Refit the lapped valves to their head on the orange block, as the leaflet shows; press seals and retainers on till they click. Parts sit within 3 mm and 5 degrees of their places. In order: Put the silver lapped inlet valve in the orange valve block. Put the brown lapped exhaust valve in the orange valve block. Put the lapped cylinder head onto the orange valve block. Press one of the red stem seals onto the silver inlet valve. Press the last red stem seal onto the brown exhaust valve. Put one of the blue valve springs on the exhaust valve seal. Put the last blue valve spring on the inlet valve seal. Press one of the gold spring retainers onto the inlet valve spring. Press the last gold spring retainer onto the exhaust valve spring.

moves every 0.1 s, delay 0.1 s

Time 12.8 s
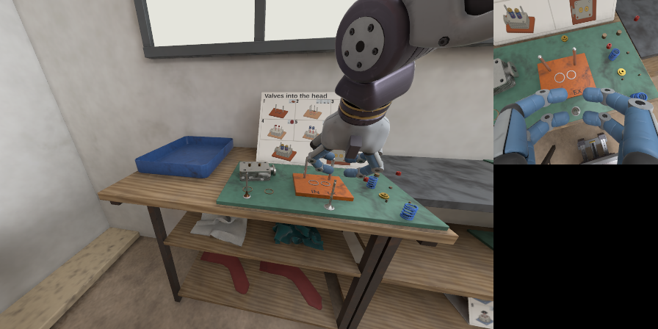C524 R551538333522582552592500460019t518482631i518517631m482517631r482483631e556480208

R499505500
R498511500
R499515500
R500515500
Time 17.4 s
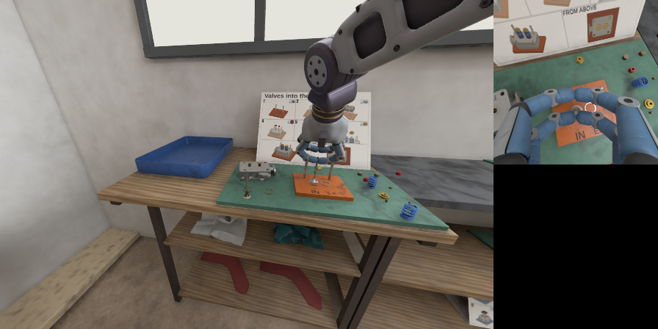C524 R549542357522583552592500461000t518492630i518505630m482508631r482492631e551477232

hold
hold
hold
R499500499
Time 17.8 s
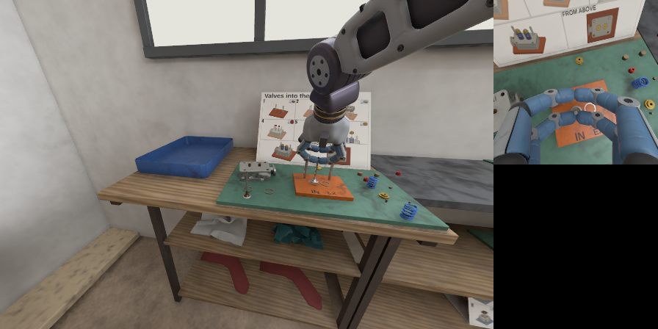C524 R550542357521582553592501461000t518492630i518505630m482508631r482492631e551477231

hold
R499500499
hold
hold
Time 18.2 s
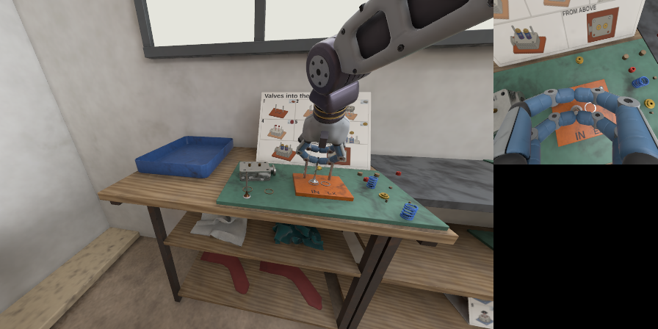C524 R549542357521582553592501461000t518492630i518505630m482508631r482492631e551477231

hold
R500502500
R500504500
R500504500
hold
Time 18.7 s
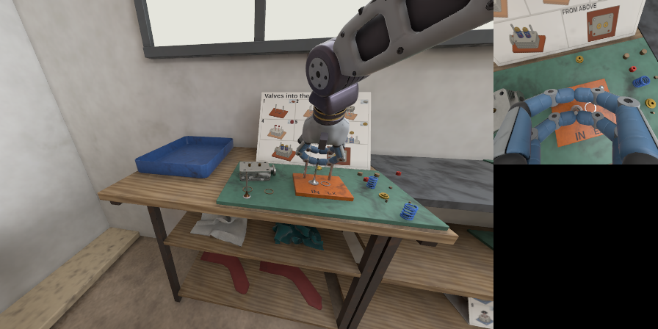C524 R549543356521582553592501461000t518492630i518505630m482508631r482492631e551477231

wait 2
Rt500499499i500502499m500499498r500501498
Rt500494501i500508500m500505499r500495499
Rt500491502i500511501m500509500r500491500
Rt500492501i500510501m500509500r500491500
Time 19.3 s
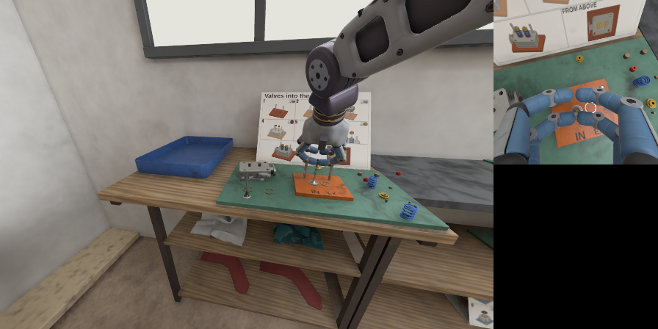C524 R549543356521582553592501461005t518489630i518510630m482510630r482490630e551477231

Rm500506500r500494500
hold
hold
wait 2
R494492499500498500500
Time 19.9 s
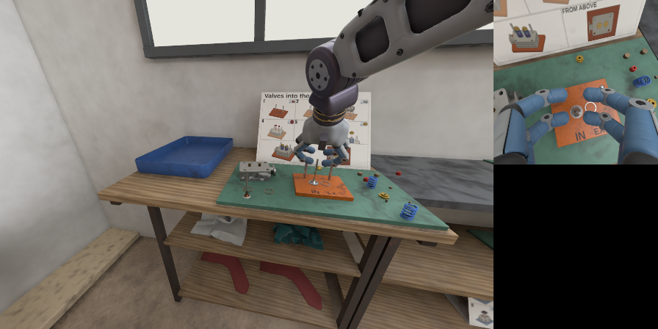C524 R549543356521582553592501461020t518482631i518518631m482518630r482483630e551477231

R487484497500496500500
R475481493500492500500
R465485491499488499500
R456488489500485499500
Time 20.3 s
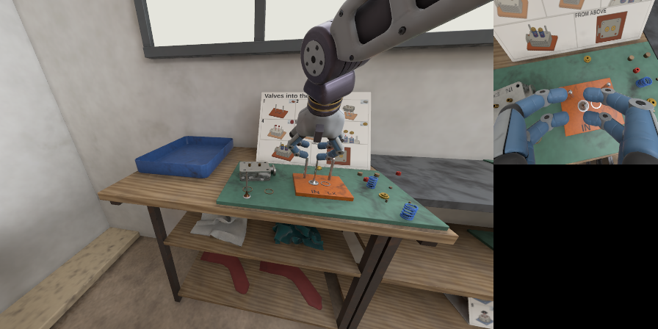C524 R542537355517582554595501468020t518482631i518518631m482518630r482483630e552477229

R452492488500484500500
R450495487500483501500
R449499487500483500500
R450501487500483500500
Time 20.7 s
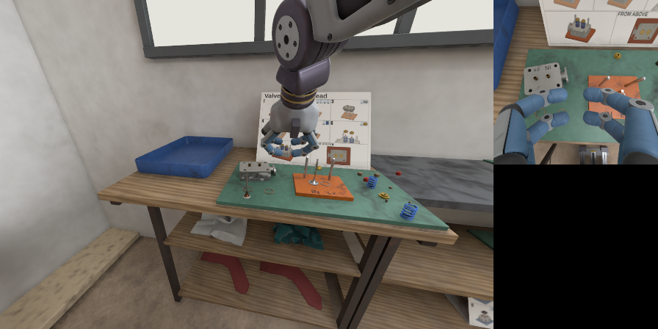C524 R520534349504582557600500493020t518482631i518518631m482518630r482482630e554477226

R453504488500484500500
R459506490499486501500
R467508492499489501500
R477509494500492501500
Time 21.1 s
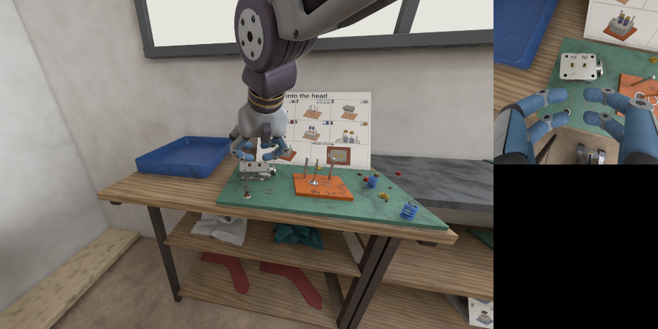C524 R503536345493582556599500512020t518482631i518518631m482518630r482482630e555477228

R486509496500495500500
R494506498500497500500
hold
R500500500
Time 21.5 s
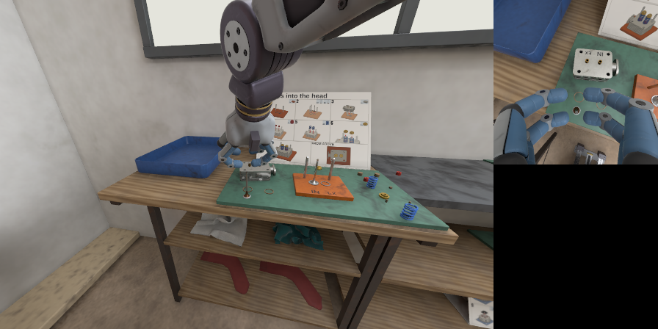C524 R499539343490582556598500517020t518482631i518518631m482518630r482482630e555477228

hold
hold
R500505501
R500511501
R500516501
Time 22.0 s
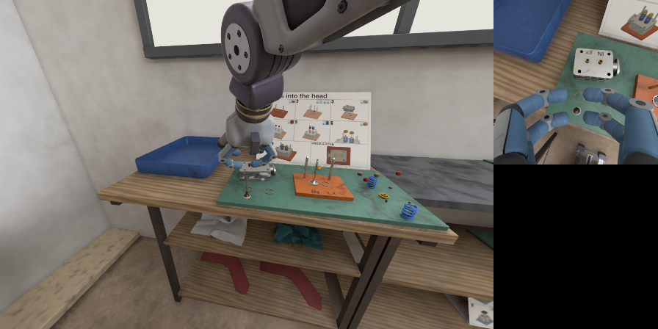C524 R499541344490582556599500517020t518482631i518518631m482518630r482482630e554477229

R500515501
R500512500
R500508500
hold
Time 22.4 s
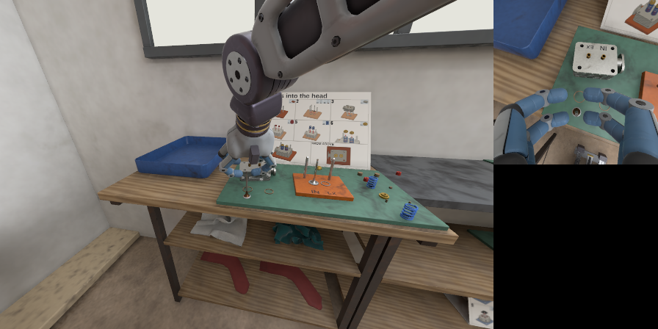C524 R499545344490582556598500517020t518482631i518518631m482518630r482482630e554477230

hold
hold
Rt500503500i500498500m500498500r500502500
Rt500507500i500495500m500495500r500505500
Rt500506500
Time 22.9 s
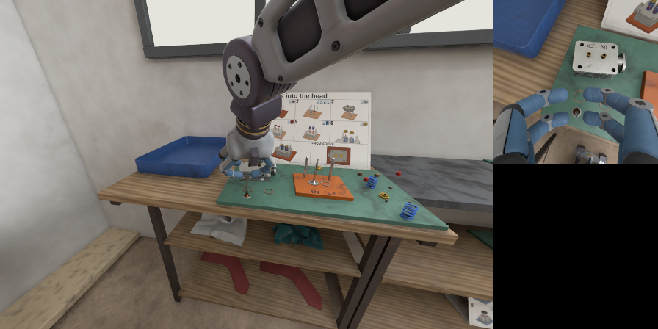C524 R499546344490582556599500517015t518485631i518516631m482516630r482484630e554477230

Rt500504500i500495500m500495500r500505500
Rt500503500i500495500m500495500r500505500
Rt500503500i500495500m500495500r500505500
Rt500503500i500495500m500495500r500505500
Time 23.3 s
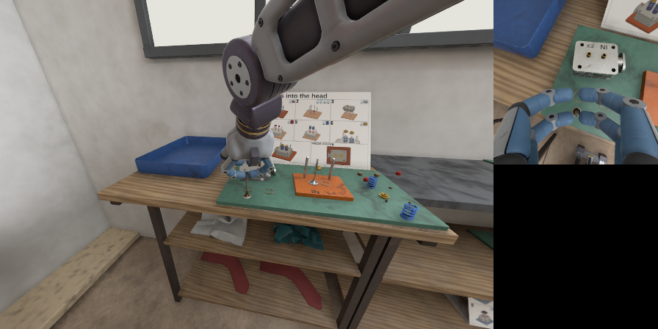C524 R499546344490582556599500517005t518490631i518511631m482510631r482490631e554477230

Rt500504500i500495500m500495500r500505500
Rt500504500i500496500m500496500r500504500
Rt500500498i500498498m500498498r500502498
Rt500500498i500498498m500497497r500503497
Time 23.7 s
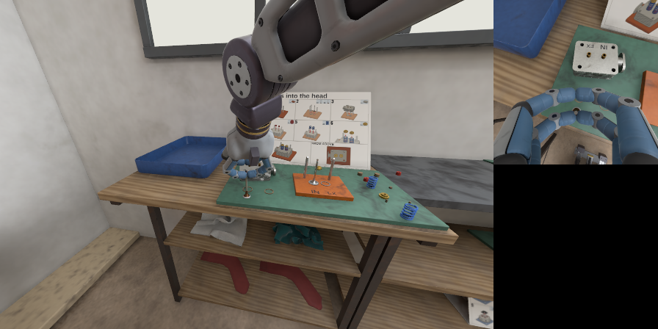C524 R499546344490582556598500517000t518493631i518506630m482508631r482492631e554477230

Ri500498498
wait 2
R502492500
R506483501
R514476502
R523474504
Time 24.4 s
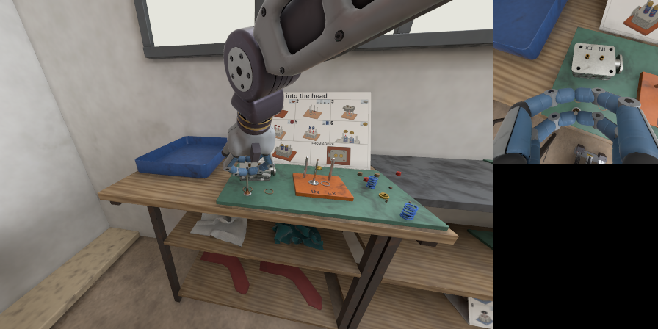C524 R500543344490582556599500517000t518492630i518506630m482508631r482492631e554477229

R533471506
R540469508
R544469508
R547471508
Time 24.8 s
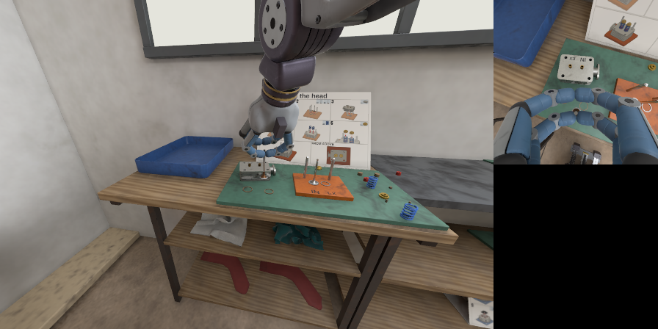C524 R514530347490582556598500517000t518492630i518506630m482508631r482492631e555477223

R549475509500501500500
R550478509
R551484509
R551491509
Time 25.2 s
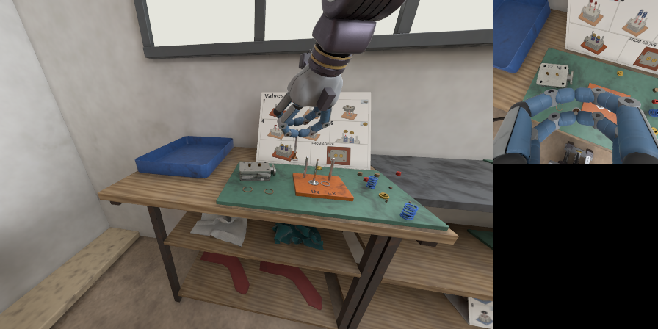C524 R532521350490582556599501517000t518492630i518506630m482508631r482492631e553478222

R547503509
R539514507
R528528505
R518538503
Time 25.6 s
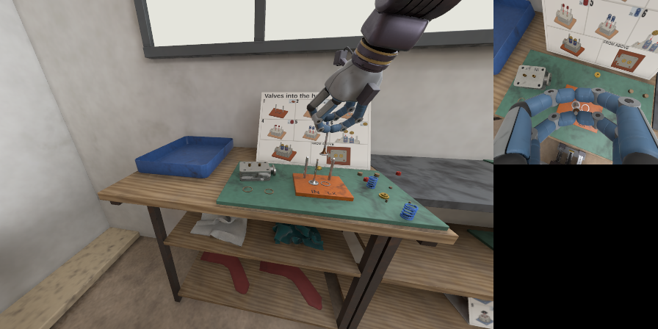C524 R552522354490582556599501517000t518492630i518506630m482508631r482492631e550477225

R509541501
R503537500
R500528500
R500520500
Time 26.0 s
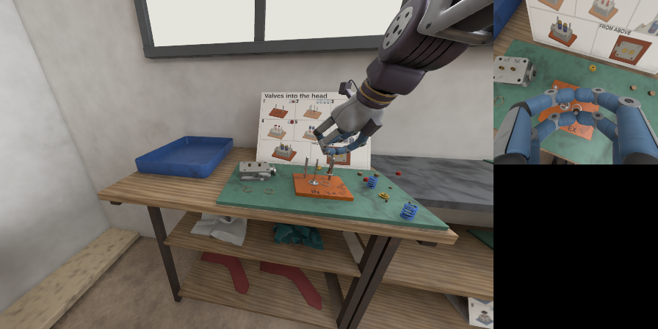C524 R555536354490582556599500517000t518492630i518506630m482508631r482492631e549477225

R500510499
hold
R500500500
hold
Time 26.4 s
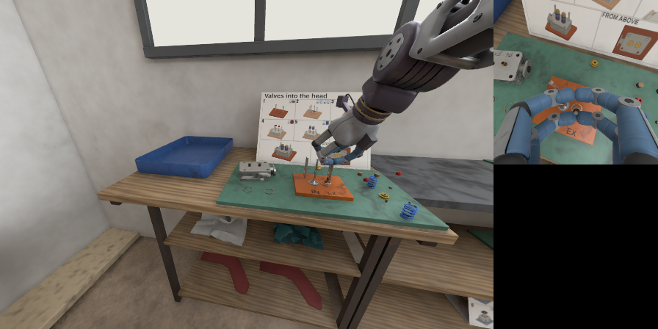C524 R555541354491582556599500517000t518492630i518506630m482508631r482492631e550477226

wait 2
R500501503
R500501506
R500501505
hold
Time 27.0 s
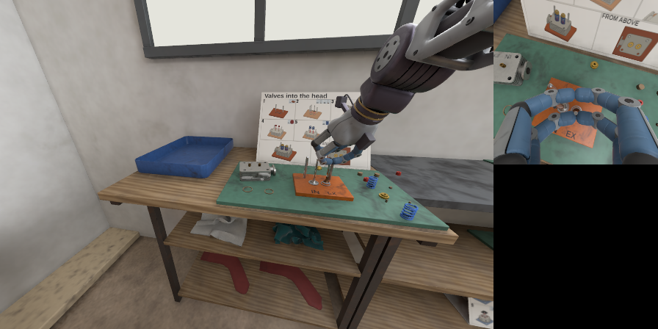C524 R555542356491582556599500517000t518492630i518506630m482508631r482492631e550477228

hold
hold
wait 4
R500500499
R500500499501500500500
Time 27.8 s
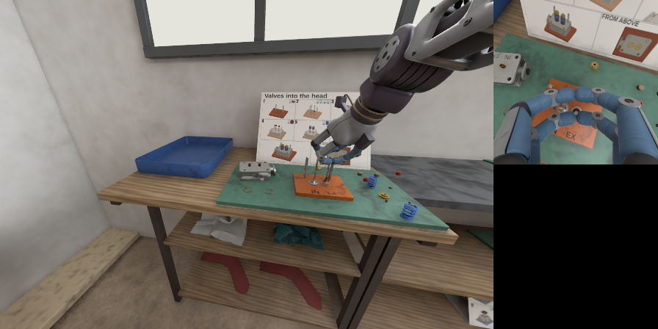C524 R555542356491582556599500517000t518492630i518506630m482508631r482492631e550477227

hold
hold
hold
hold
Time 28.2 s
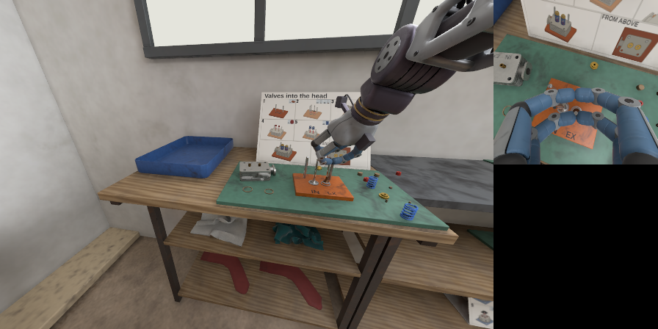C524 R555542356491582557599500517000t518492630i518506630m482508631r482492631e550477227

hold
R500503500
R500505500
hold
hold
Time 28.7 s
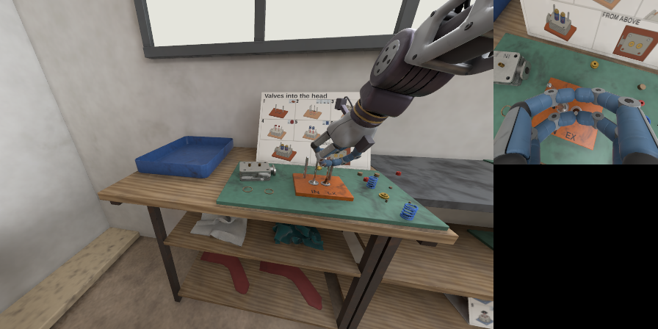C524 R555543356491582557599500517000t518492630i518506630m482508631r482492631e550477227

hold
Rt500500499i500500499m500498498r500502498
Rt500496500i500504500m500503499r500497499
Rt500492501i500509501m500508500r500492500
Rt500491501i500511501m500509501r500491501
Rr500493501
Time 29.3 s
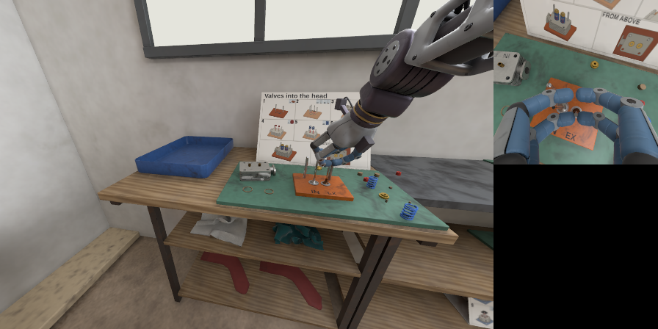C524 R555543356491582557599500517005t518488630i518510630m482511630r482490630e550477227

Ri500504500
hold
hold
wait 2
R499491500t500497500i500503500m500503500r500497500
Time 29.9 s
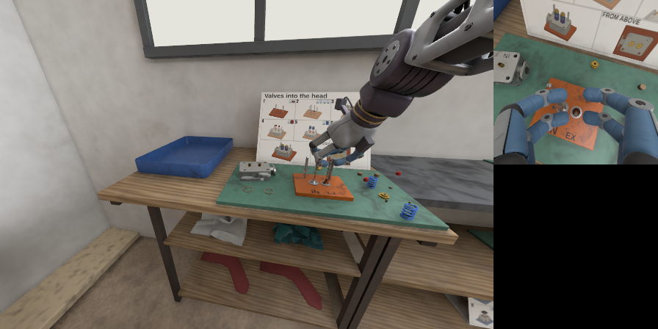C524 R555543356491582557599500517019t518482631i518517631m482517631r482483631e550477227

R498482501499499500500t500494500i500506500m500507500r500494500
R492480503498494499500t500491500i500509500m500510500r500491500
R486485505496487499500t500490500i500511500m500511500r500489500
R477490508494480498500t500489503i500512503m500511503r500488503
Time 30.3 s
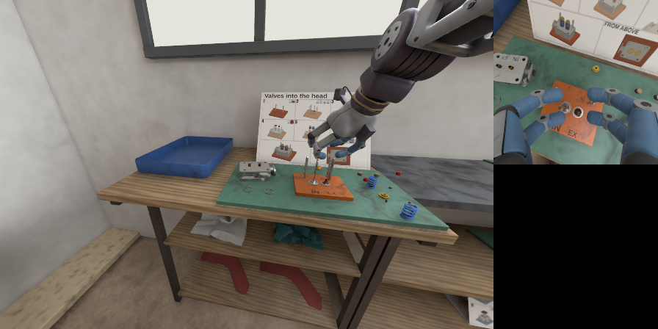C524 R553537356488583555598499522034t518475631i518524631m482525631r482476631e550477228

R471494511492475497500t500489508i500512508m500511508r500488508
R466500514490471496500t500490511i500508510m500512511r500488511
R462502514490468495500t500490512i500511512m500508511r500493511
R460505515491466494500t500490508i500511509m500510508r500490508
